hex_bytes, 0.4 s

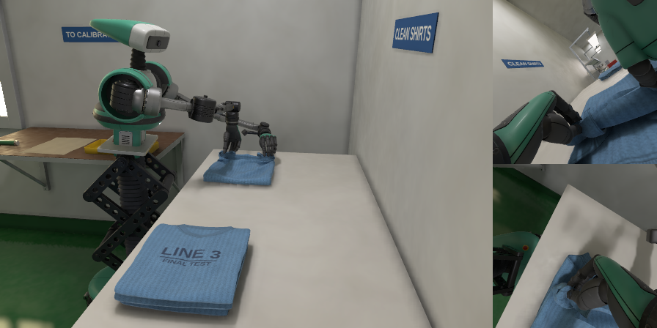R -100 532 1725, -25 74 -63, 25 68 69, 0, tips 14 36 125, 22 52 126, 4 52 126, -13 48 122, -28 49 110. L 92 532 1692, 6 73 -69, -7 69 72, 1, tips 14 -38 125, 21 -54 127, 4 -54 127, -13 -49 122, -27 -49 110. Base. Camera 589, 0 32 95, 100 0 0

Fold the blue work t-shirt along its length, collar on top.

8037FF7F97DA7FE800FFF7F27BA83280782981D80182380E7FA81A80C7FF81A8007F38087F07DC7DF7FAFFF7ED83D82F8017D481C8057E780C7FB7EB80A7F27E6800800800800
